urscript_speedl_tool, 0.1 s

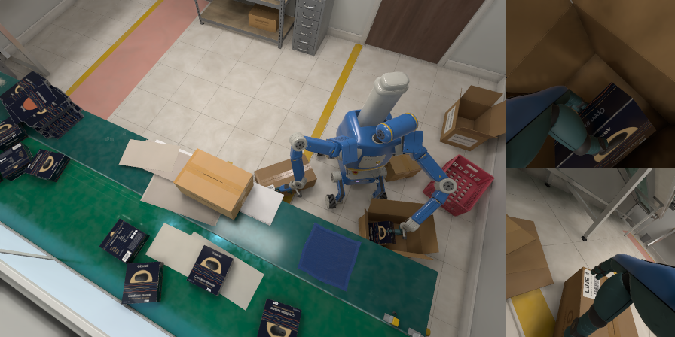R 146 1869 667, 0 100 0, -100 1 9, 96, tips 15 -12 123, 21 106 124, 4 106 125. L 904 1945 375, -64 77 9, -76 -64 10, 53, tips 16 -16 125, 21 -88 129, 4 -81 125. Base. Camera 2130, -4 90 42, 100 5 0

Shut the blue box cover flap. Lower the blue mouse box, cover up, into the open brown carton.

speedl(in_tool([0.000, 0.000, 0.000, 0.00, 0.00, 0.00]), a=5) # right
rq_move(0) # right
set_thumb([0.000, 0.000, 0.000]) # right
set_index([0.000, 0.000, 0.000]) # right
set_middle([0.000, 0.000, 0.000]) # right
speedl(in_tool([-0.001, -0.067, 0.067, 0.00, 0.00, 0.00]), a=5) # left
rq_move(153) # left
set_thumb([0.000, 0.000, 0.000]) # left
set_index([0.000, 0.000, 0.000]) # left
set_middle([0.000, 0.000, 0.000]) # left
set_base([0.000, 0.000, 0.00])
